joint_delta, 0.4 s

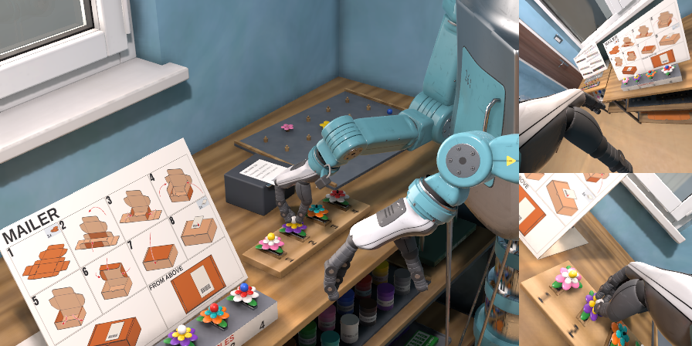R joints 13 6 -33 104 -27 -94 69, 434 -158 68, 0 0 -100, 76 -65 0, 5, tips 15 36 124, 24 55 126, 7 57 126. L joints 39 98 -42 129 68 -47 37, 408 387 293, 0 0 -100, -99 12 0, 96, tips 15 12 123, 21 -106 124, 4 -106 125. Torso joints 332. Base. Camera 654 1257 971, -9 -87 -49, -99 13 -4

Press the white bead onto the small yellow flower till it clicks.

R513524473482524504536495t503521492i497489495m499490495 L500497501499499497500500 B500500500
